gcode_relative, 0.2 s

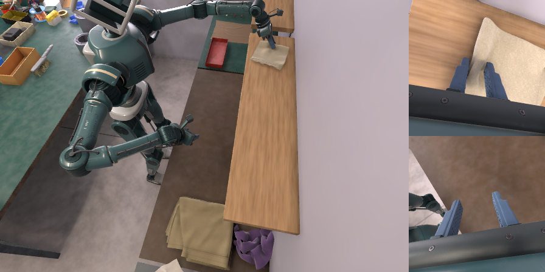R 395 -249 1076, 28 58 -76, 91 -42 1, 50. L 721 316 1173, 57 -7 -82, 0 -100 9, 26. Base. Camera 548 -772 1929, -9 52 -85, 98 18 0

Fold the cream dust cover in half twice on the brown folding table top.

T2 G91 G1 X-0.1 Y1.1 Z1.6
